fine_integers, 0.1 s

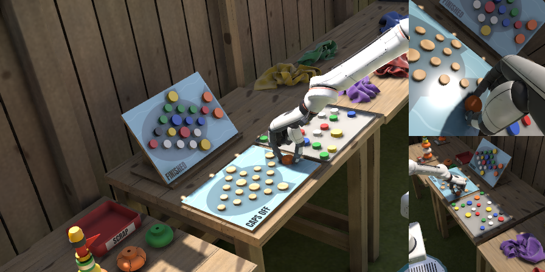R 522 318 853, 0 0 -100, 96 29 0, 19, tips 21 39 176, 22 94 178, 9 64 89, -14 61 79, -31 59 72. Base. Camera -575 1289 1764, 75 -46 -47, -58 -80 -16
52218,31790,85296,18683,25196,17,1888,2087,3904,17604,2184,9416,17750,919,6428,8891,-1433,6082,7949,-3109,5921,7202,0,0,0

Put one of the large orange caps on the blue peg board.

52204,31755,85208,18693,25192,-18,422,2087,4001,17553,2183,9315,17700,921,6430,8881,-1453,6124,7897,-3036,5892,7279,10,-7,0
